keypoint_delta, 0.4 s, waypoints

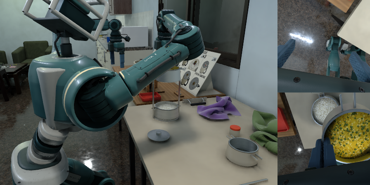R 110 191 947, -4 99 11, 30 11 -95, 3. L -124 221 1162, 0 100 0, 52 0 -85, 110. Base. Camera 455, 0 32 95, 100 1 0

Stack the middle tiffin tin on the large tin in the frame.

R506526563504500497501499506 L500500500500500500500500500 B500500500
